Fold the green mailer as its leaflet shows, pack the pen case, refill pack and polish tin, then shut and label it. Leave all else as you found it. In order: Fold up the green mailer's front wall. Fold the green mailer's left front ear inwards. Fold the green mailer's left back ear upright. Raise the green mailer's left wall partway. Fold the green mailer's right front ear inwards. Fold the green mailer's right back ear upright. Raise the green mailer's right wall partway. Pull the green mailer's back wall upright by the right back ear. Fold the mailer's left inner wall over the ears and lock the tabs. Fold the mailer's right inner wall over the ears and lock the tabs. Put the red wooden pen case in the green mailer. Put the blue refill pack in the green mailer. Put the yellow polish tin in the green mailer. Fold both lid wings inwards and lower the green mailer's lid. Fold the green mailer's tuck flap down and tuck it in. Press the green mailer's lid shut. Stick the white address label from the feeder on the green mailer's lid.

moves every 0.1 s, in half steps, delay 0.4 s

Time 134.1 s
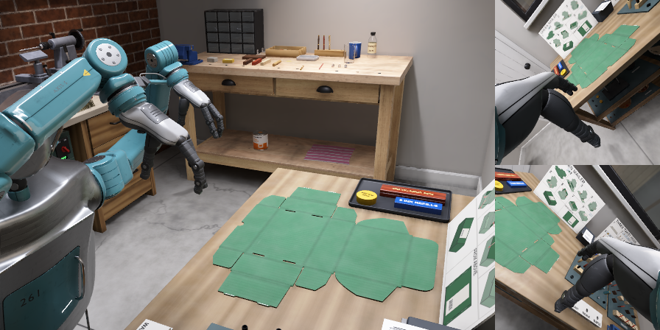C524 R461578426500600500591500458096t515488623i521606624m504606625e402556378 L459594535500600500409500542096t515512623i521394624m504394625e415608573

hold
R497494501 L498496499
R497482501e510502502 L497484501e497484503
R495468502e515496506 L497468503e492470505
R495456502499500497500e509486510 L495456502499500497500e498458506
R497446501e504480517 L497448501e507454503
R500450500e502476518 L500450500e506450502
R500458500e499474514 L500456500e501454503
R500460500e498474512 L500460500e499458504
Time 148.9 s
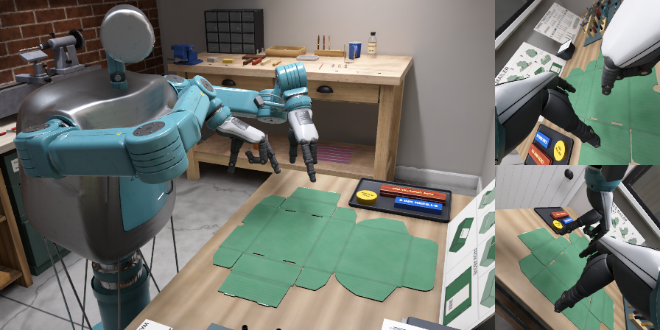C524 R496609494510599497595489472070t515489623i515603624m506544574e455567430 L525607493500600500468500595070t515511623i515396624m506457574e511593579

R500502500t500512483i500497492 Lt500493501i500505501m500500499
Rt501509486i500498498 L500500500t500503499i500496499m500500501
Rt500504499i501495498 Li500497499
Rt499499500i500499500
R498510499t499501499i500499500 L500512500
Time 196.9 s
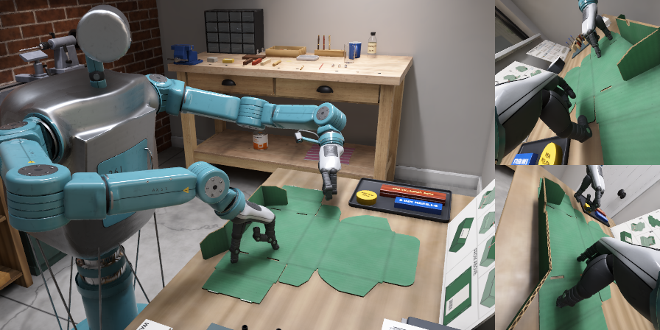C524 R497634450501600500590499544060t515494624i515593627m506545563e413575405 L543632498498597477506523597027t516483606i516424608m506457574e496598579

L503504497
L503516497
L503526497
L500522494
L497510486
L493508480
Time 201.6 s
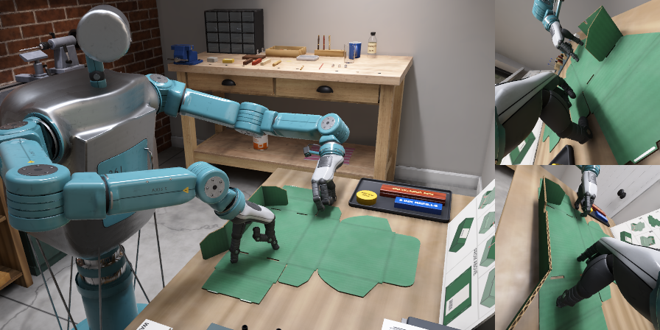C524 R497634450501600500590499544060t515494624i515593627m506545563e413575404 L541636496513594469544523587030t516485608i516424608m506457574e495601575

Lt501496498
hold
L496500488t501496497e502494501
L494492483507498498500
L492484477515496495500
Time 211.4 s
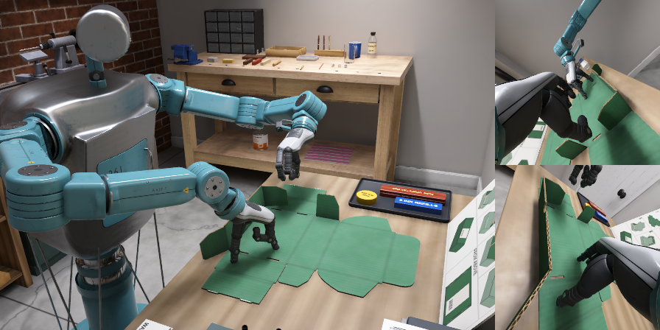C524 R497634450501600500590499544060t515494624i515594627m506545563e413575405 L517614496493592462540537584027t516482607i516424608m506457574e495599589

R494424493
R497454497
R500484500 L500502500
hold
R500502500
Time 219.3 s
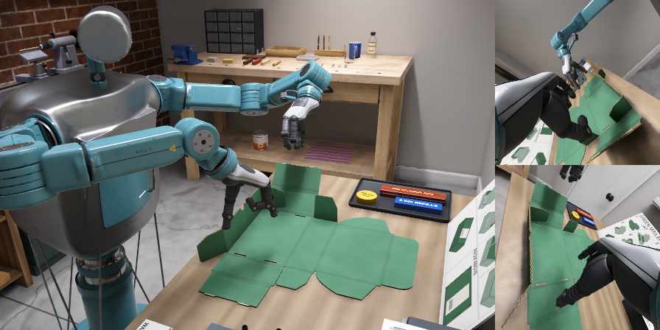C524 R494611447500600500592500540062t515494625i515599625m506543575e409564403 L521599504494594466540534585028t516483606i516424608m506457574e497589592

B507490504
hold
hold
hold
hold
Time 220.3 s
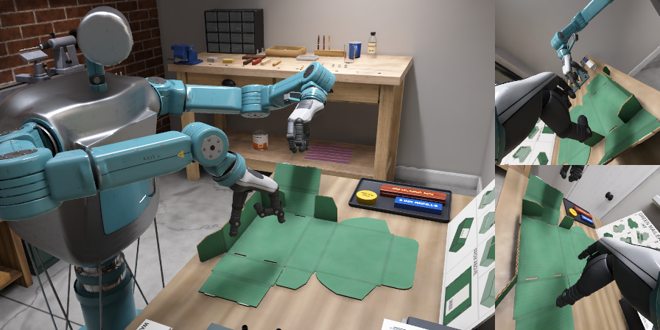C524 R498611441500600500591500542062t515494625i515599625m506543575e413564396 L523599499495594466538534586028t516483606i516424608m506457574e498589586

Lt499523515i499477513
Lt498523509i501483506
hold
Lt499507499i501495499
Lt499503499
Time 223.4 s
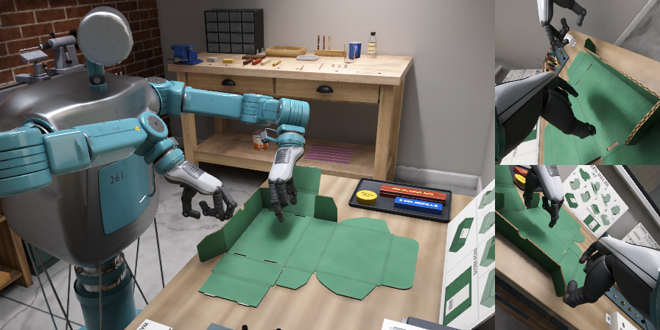C524 R473616449508600497592491462027t516517607i516576607m506543574e411556397 L515624476518598490540502592048t515496625i515410626m506457574e499591568

R503522499 L500518500
R503518499 L500528500
R503514497500496500500 L500538500
R510506487499482497500 L501536503
R519502478498464493500
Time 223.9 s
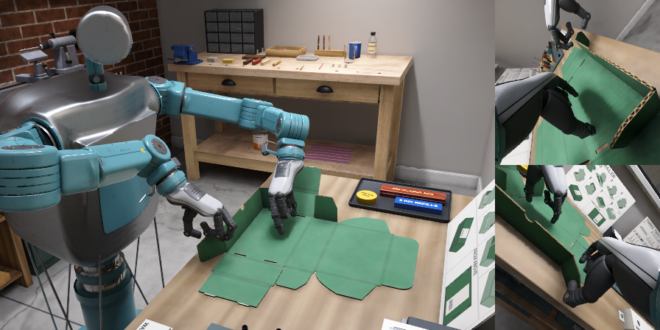C524 R473627449508600497592492462027t516517607i516576607m506543574e414563397 L515631476518598490540502592048t515496625i515410626m506457574e498595569

R530500477499434487500e421510461
R536500484499410485500e419506466 Lt504497501
R541500488502412484500e448494484
R545500494505426487500
R539500498504448491500
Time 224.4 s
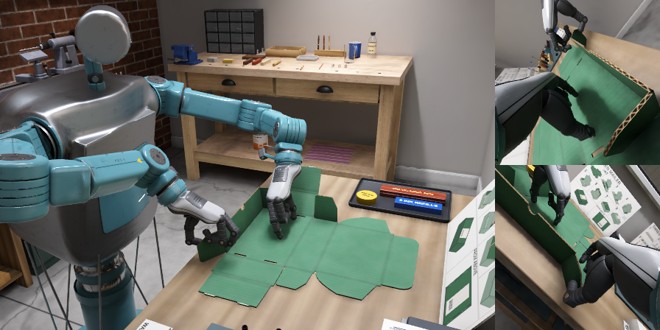C524 R475630447511599497596489475027t516517607i516576607m506543574e409565393 L514633476520598491539501592051t513498624i515409626m506457574e498596569

R529498503503468493500 Lt503494500i500505500m500500499
R519498507503478497500 Lt502490500i500509500m500500497
R520498504501484498500e524466520 Lt502490501
R521498502501484496500e505518498 Lt502491501i500508501m500500497
R517498505501480496500e495558481 Lt502493501i500503501m500500497
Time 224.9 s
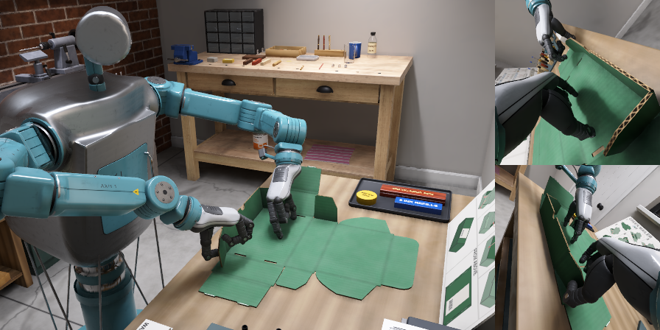C524 R484630445520597509588477541028t516517607i516576607m506543574e400561390 L514633476520598491540501592050t513498624i515409626m506457574e498596569

R515498506501478498500e498564484 Lt502495500i500501500m500500497e496512505
R525500514499474502500e517560496 Lt502496501m500500497
R533500526499468504500t501501499e538552508 Li501499500m500500499
R532504538496466505500e554536521 Lt502497501m500500501
R528504543494468504500t500501499e553524525 Li501498500m500500503
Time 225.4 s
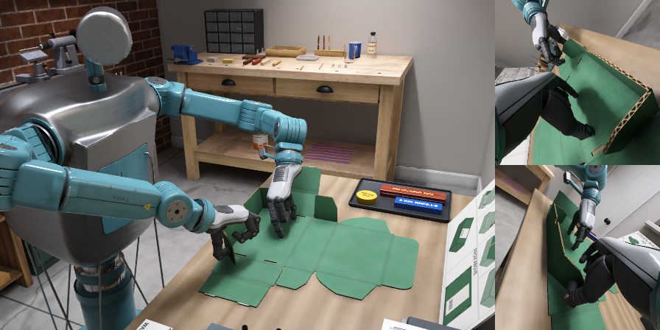C524 R489629446522596515579474556028t516517607i516576607m506543574e404561392 L515633476520598490539501592048t513497624i515413626m506456570e498596569

R518502548494468504500e549512528 Lt502498500
R510504547494470504500 Lm500500502
R504504545494480504500 Lm500500502
R497508542494490504500 Li500498500
R493506534495496502500t500499500
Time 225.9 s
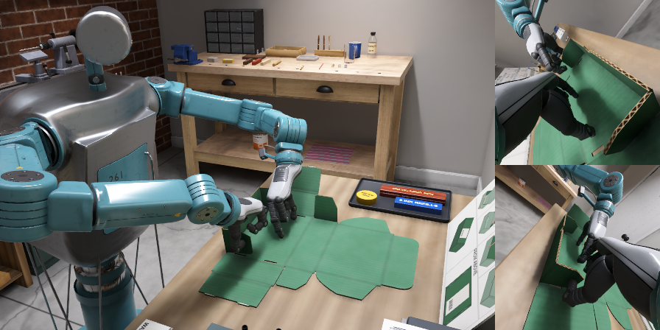C524 R495629454514597517561478576027t517518606i516576607m506543574e414573395 L515633476520598491539501592048t513498624i515413625m506456569e498596569

R492506525497498503500 Lm500500501
R493506517497500503500
R496504511
R507488488503500499500
R519468462507502498500
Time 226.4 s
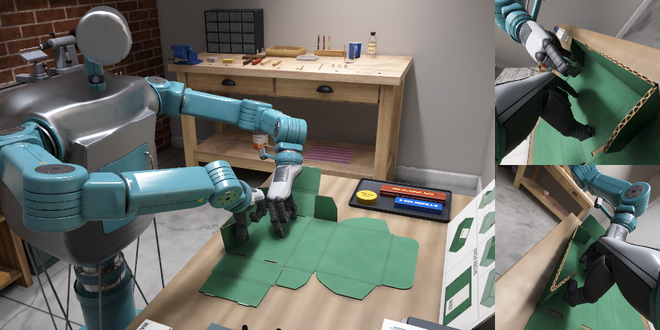C524 R494629466508599514548484586027t516518606i516576607m506543574e422572400 L515633476520598490539501592048t513498624i515413625m506457572e498596569

R520444448508510497500e471488480
R514428443507516494500e460472476
R516452431501504487500e464492477
R526490418495488479500e479524483
R532514412492480476500e489536489
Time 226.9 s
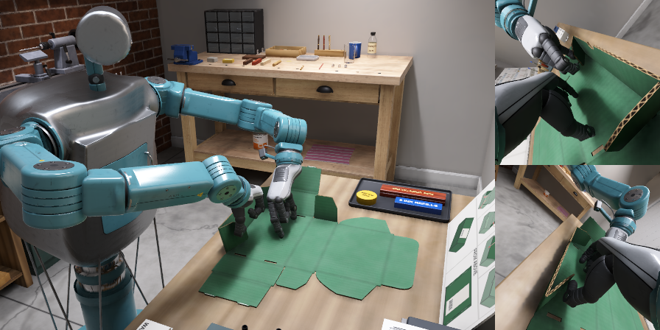C524 R494626465508599514548483586027t516518606i516576607m506543574e421572400 L515633476520598490539501592048t513498624i515413625m506457573e498596569

R534520412490480477500
R537536422492484482500
R540554436494488487500
R545570451
R545574462
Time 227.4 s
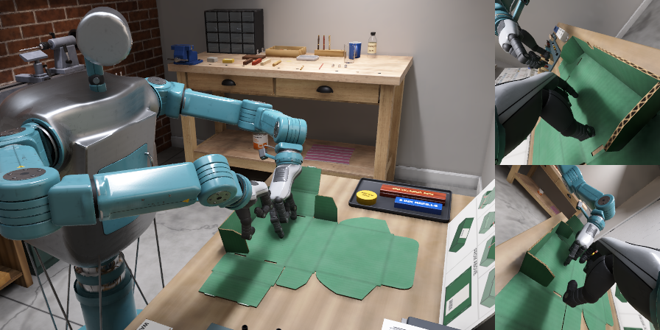C524 R500617446522596515543477587027t516518606i516576607m506543574e414573395 L515633476520598490539501592048t513498624i515413625m506457573e498596569

R530552477
hold
hold
hold
R503504497500500500500
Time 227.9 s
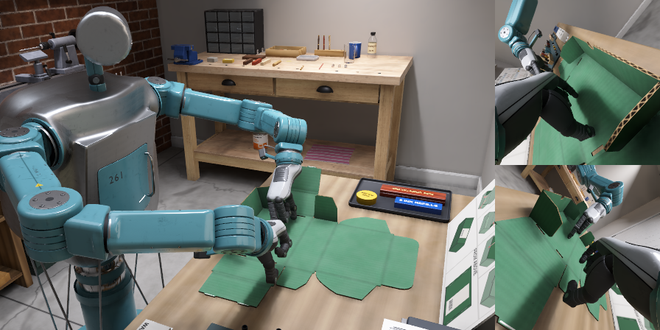C524 R510631430531594513533476591027t516518606i516576607m506543574e421585399 L515633476520598490539501592048t513498624i515413625m506457573e498596569

hold
R503510497
R505522498
R506526500e505504504
R510516508
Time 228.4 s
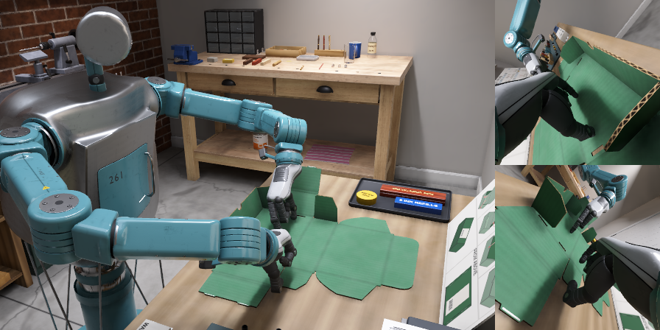C524 R511633429531594513533477592027t516518606i516576607m506543574e422586400 L515633476520598490539501592048t513498624i515413625m506457573e498596569

R509506514
R509506514
R509506514
R509506514
R506506513t500502499
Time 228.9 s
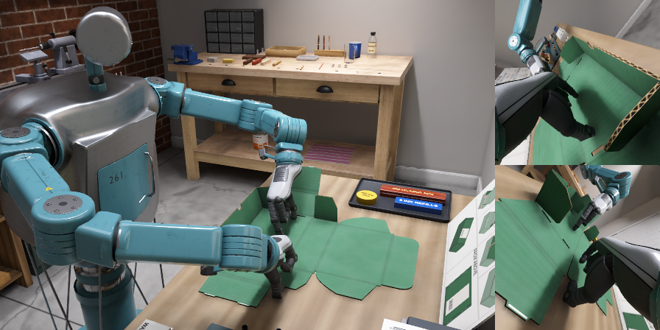C524 R512637429531594513533477592027t516518606i516576607m506543574e423587401 L515633476520598490539501592048t513498624i515413625m506457573e498596569

R505504510t500503499
R503500510t500504499
R503496510
R505490510t500505498
R506484511500500500500
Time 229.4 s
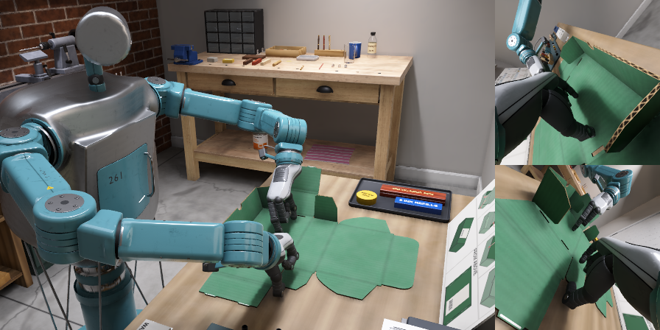C524 R512636430531594512534477591030t516515607i516576607m506543574e423587401 L515633476520598490539501592049t513498624i515413625m506457573e498596569

R507480516495500502500
R509480521489502506500t500505497
R510480523484502509500
R513482527481504510500t501504498
R513488528479506511500
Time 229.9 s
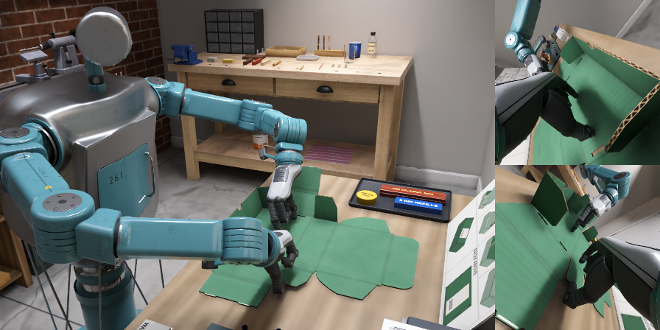C524 R512634430531594512534478591029t516516607i516576607m506543574e423585401 L515633476520598490539501592048t513498624i515413625m506457573e498596569

R513492528479506511500
R509502510491512512500e516476515
R501516475516526513500e498504495
R497532454535538514500t503500500e478530481
R498544456543542510500t502498500
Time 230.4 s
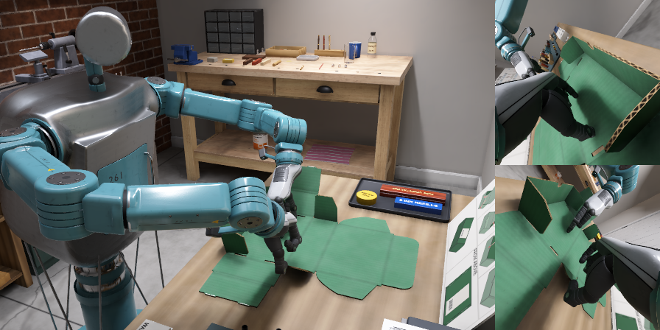C524 R514627433525597495538495592026t515519606i516576607m506543574e426576403 L515633476520597490539501592048t513498624i515413625m506457573e498596569

R501538475536534507500t500497501
R504522489520518504500
R506508496506506500500
hold
R503504499
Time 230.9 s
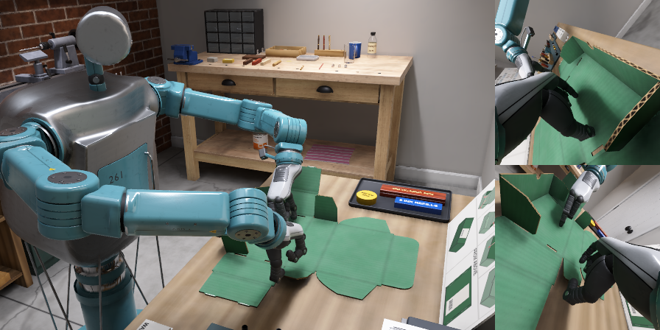C524 R513632428514599507561486578025t517520605i516576607m506543574e424579402 L515633476520598490539501592048t513498624i515412625m506457573e498596569

R503506503499500502500
R508514512497500503500
R514518520
R515512523
R515500521499500497500
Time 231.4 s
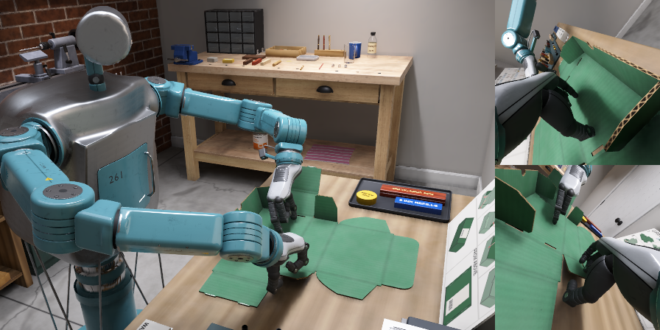C524 R513634427513598514567481571027t517518606i516576607m506543574e423582401 L515633476520598490539501592048t513498624i515413625m506457573e498596569

R517484517499500487500
R518470515499500480500
R518460520500498478500e489484489
R523460530499498480500
R525468540499500485500t499500500
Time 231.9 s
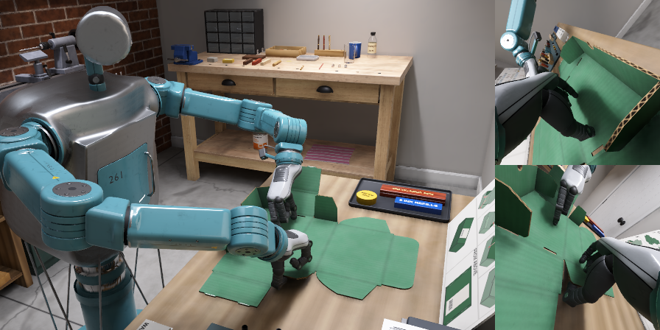C524 R516635432514598512567481572027t517518606i516576607m506543574e425582403 L515633476520598490539501592048t513498624i515413625m506457573e498596569

R525482551499500491500
R526498555497500497500
R525514553497500503500
R524528548496500505500e534494533
R522536538496502505500
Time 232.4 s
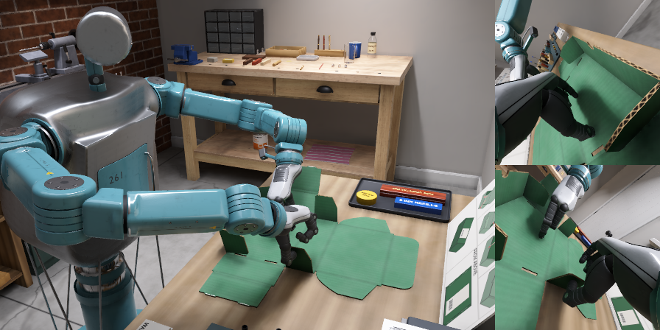C524 R521626440531594511562471573027t516517606i516576607m506543574e424579401 L515633476520598490539501592048t513498624i515413625m506457573e498596569

R516538525496502505500
R511534515496502505500
R508522507t501500500
R500502494500500500500
R492472476504498495500
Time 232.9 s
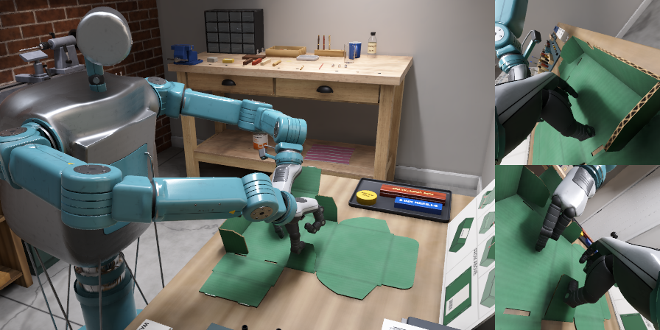C524 R526630453529595508563475573027t516517606i516576607m506543574e432577409 L515633476520598491539501592048t513498624i515413625m506457573e498596569

R484456457507498494500
R479462443507498494500
R478484436505498498500e460504465
R478506436505500504500e469508475
R469506443503496508500e471506476
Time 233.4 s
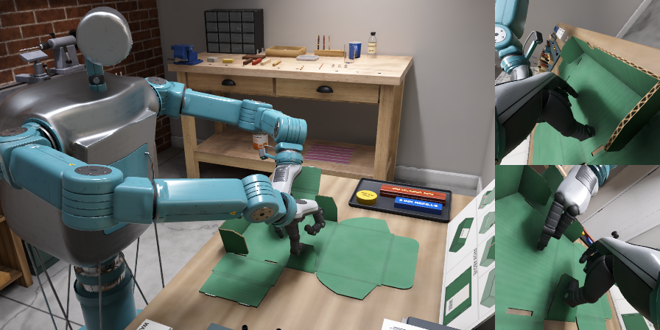C524 R526629451530595508563474573027t516517606i516576607m506543574e432578409 L515633476520598490539501592048t513498624i515413625m506457573e498596569

R447484454503490508500
R427470456503480510500
R415480454503470514500
R412500451502464516500
R412514451502464516500e468506483
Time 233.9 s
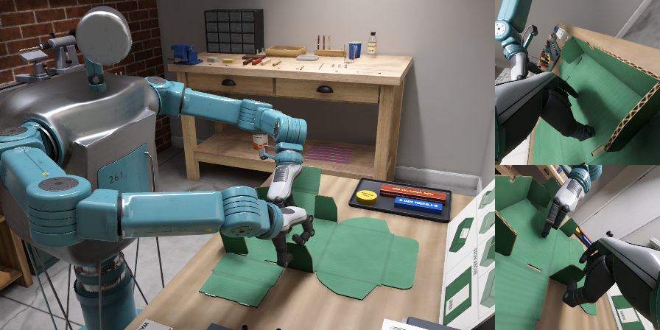C524 R517625436528595513561472574027t516517606i516576607m506543574e422579400 L515633476520598490539501592048t513498624i515413625m506457573e498596569

R420534458504472512500e468510483
R433566468503484508500e463524484
R455572478
R480540490500498504500
R497512497
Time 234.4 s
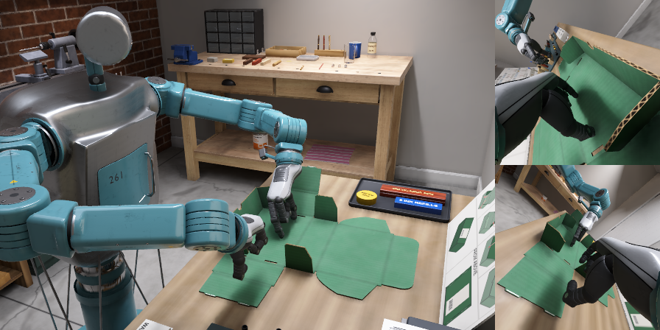C524 R493623424514597521542475587027t516517606i516576607m506543574e410579393 L515633476520598490539501592048t513498624i515413625m506457573e498596569

hold
hold
hold
hold
R507504498
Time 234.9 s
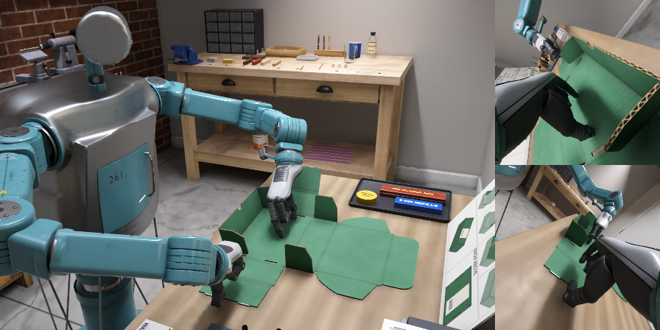C524 R484633420509597522538476589027t516517606i516576607m506543574e404583390 L515633476520598490539501592048t513498624i515413625m506457573e498596569

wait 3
R505516498
R504528500
R506524507
R508510512
R509508514
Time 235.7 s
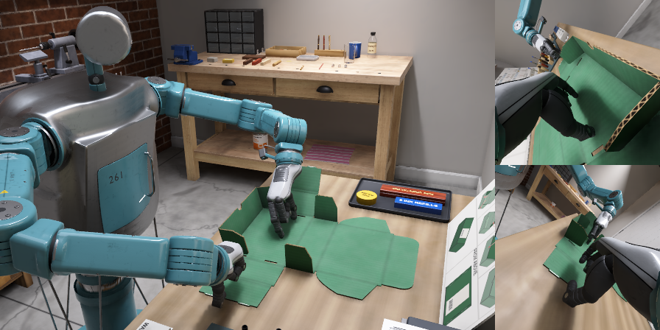C524 R484633420509597522538476589027t516517606i516576607m506543574e405583390 L515633476520598490539501592048t513498624i515413625m506457573e498596569

R510508513
R508508512t499501500
R506508511
R505504508503498499500
R506502507t499503499
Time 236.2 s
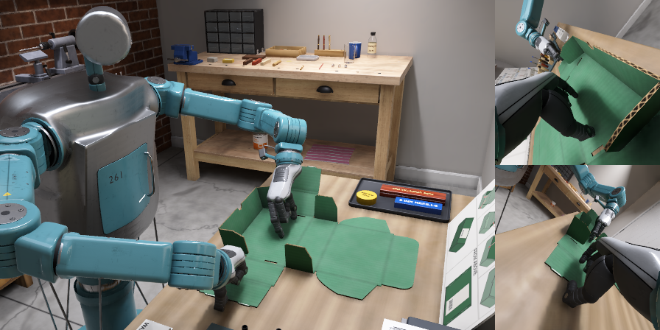C524 R485637422509597522539476589028t517517607i516576607m506543574e405585391 L515633476520597490539501592049t513498624i514413625m506457573e498596569

R506498507
R506492507t499504498
R507486509499500502500t498505498
R508482512497500503500
R511478517494498504500
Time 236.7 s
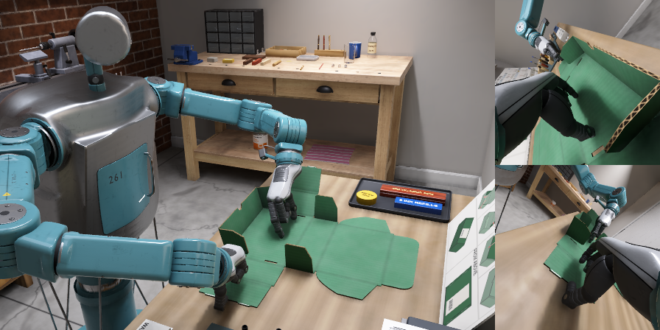C524 R485636422510597521538476589030t517515607i516576607m506543574e405585391 L515633476520598490539501592049t513498624i515413625m506457573e498596569

R512476520490498505500t498505497
R514478525484500507500e517466507
R515480527482500508500t498505497e520462510
R516484530482498508500
R516492530484498509500t498504498
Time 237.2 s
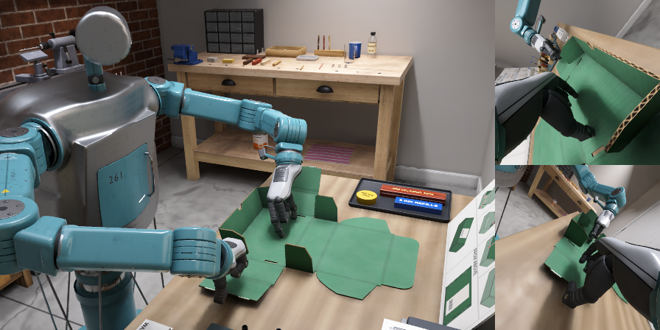C524 R485633422508598519539479590029t517516607i516576607m506543574e406582391 L515633476520597490539501592049t513498624i515413625m506457573e498596569

R515498527486498508500
R512502520490498505500t498502499
R496510481504500500500
R482522446523500492500t498500500
R481544443533500487500t500498501
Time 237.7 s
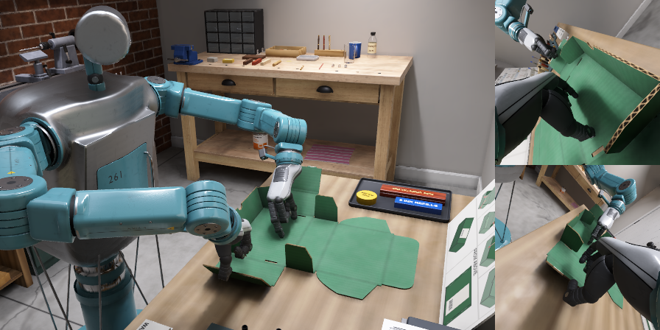C524 R487626427502600502540497592025t516519606i516576607m506543574e411573393 L515633476520597490539501592049t513499624i514413625m506457573e498596569

R489556463533500487500t502497501e473552487
R498542484520500493500t502497501
hold
hold
hold
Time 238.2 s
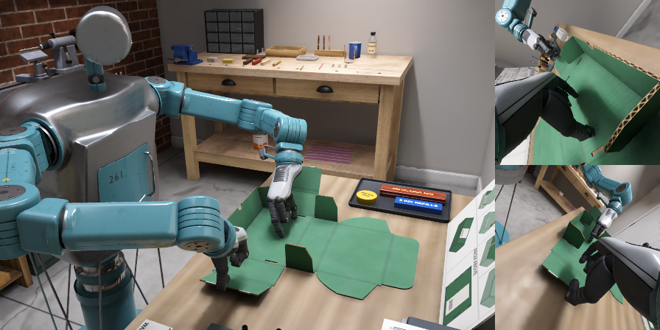C524 R485629421506599512539487591024t514520605i516576607m506543574e406579391 L515633476520597490539501592049t513498624i514413625m506457573e498596569

R507508509504500500500
R512510520508500497500
R516506525509500493500
R516496530510500491500
R516484530513500490500
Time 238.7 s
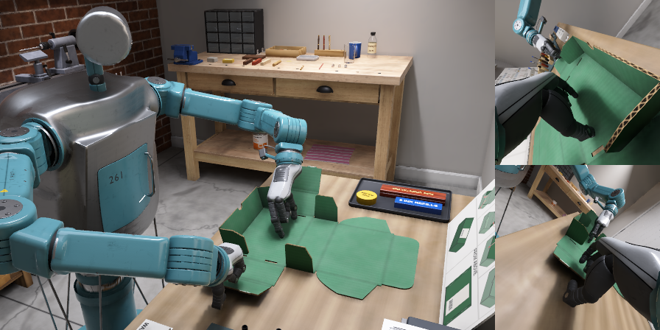C524 R484634420509597520538478590027t516518606i516576607m506543574e404583390 L515633476520597490539501592049t513498624i514413625m506457573e498596569

R515474527513498488500
R513472527514498486500
R514474529514500486500
R514480529513500490500e497526503
R515486527509498493500e504528506
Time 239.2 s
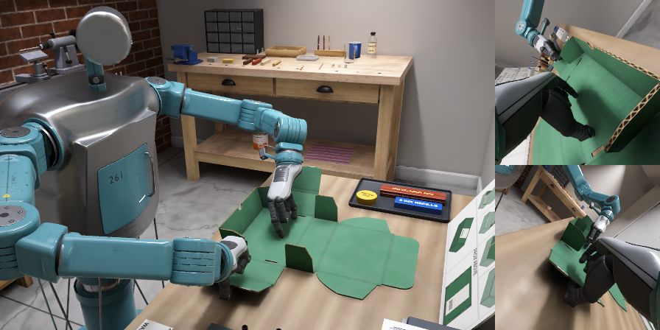C524 R487633427516594529536467587027t516518606i516576607m506543574e405586391 L515633476520597490539501592049t513498624i514413625m506457573e498596569

R515492527
R516492530502500501500
R520488538499500502500
R520486547495500502500t499503499
R523488552494498504500t498505499
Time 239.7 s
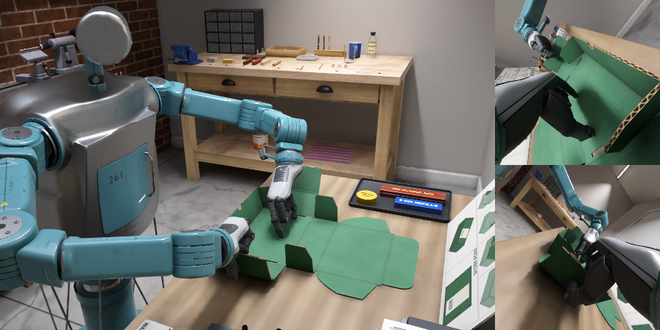C524 R490626435525588539531454583028t516517607i516576607m506543574e404590391 L515633476520597490539501592049t513498624i514413625m506457573e498596569

R524492554494498504500t498506498
R523498550496500505500t498507498
R521502545497498503500t497508498
R511490521499498502500t498507498m500497499
R497460486m500498499e491476495
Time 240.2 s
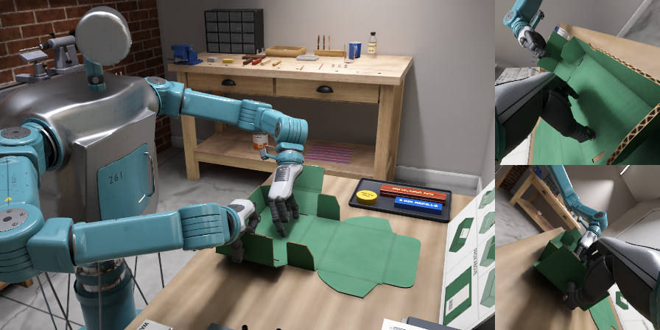C524 R494620442525590535533459585033t517513608i516576607m506545575e408587392 L515633476520597490539502592050t511501623i514416625m506457573e498596570

R484446453e475472486
R477444437m500499500e470474484
R486440454497500503500t500500499m500501501
R496436481494500504500t501499500
R501460496t501497501
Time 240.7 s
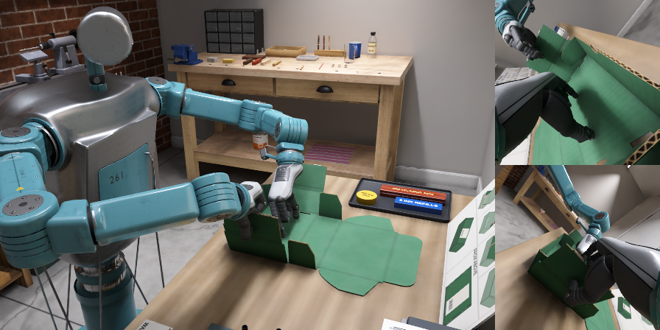C524 R496614448522592531533463587025t515519606i516576607m506543573e412582394 L515634476520597490539502592051t511501623i514413625m506457573e498596570

R503488497497500501500t501497501
R503502497
hold
hold
hold
